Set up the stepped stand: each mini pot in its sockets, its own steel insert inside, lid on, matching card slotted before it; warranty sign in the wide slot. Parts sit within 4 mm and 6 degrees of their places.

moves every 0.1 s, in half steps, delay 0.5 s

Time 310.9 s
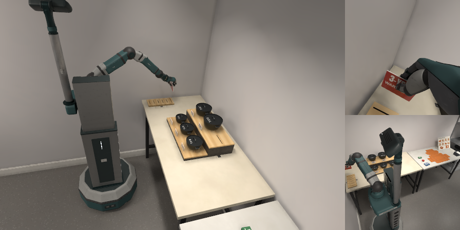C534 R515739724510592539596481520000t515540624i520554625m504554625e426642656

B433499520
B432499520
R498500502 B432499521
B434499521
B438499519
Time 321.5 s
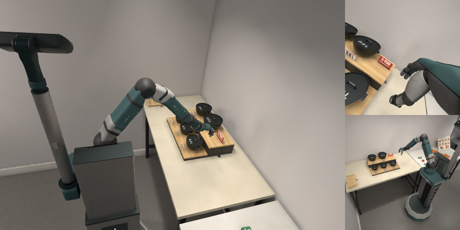C534 R567723519513597519595483526062t515508624i521585625m504585625e476617471

hold
hold
hold
hold
hold
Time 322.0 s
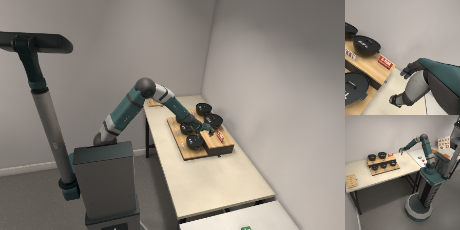C534 R567723519513597519595483526062t515508624i521585625m504585625e476617471

hold
hold
hold
hold
hold
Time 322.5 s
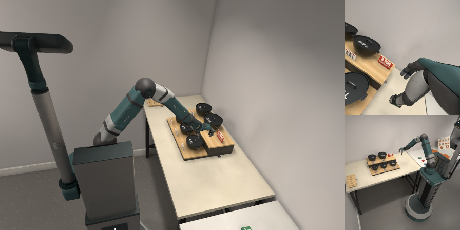C534 R567723519513597519595483526062t515508624i521585625m504585625e476617471

done
